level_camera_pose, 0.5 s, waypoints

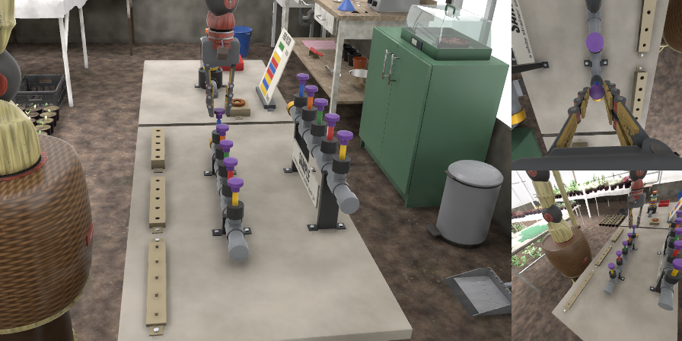R -75 523 1366, -1 100 0, -99 -1 -15, 30. Camera 697, 2 46 89, 100 -4 0
R481631591499600500401499485030

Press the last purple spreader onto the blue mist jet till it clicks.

R481634591499600500401499485021
